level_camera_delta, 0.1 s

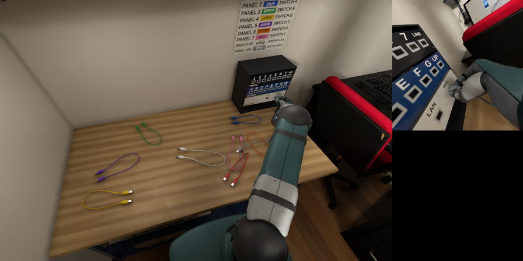R 471 672 840, -19 26 95, 98 0 20, 0, tips 13 36 124, 16 57 126, 6 45 63. Base. Head -15 49. Camera 1562, 0 75 66, 100 0 0

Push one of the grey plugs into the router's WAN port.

R500502501500500500499t507533484i507467482m500500500 B500500501
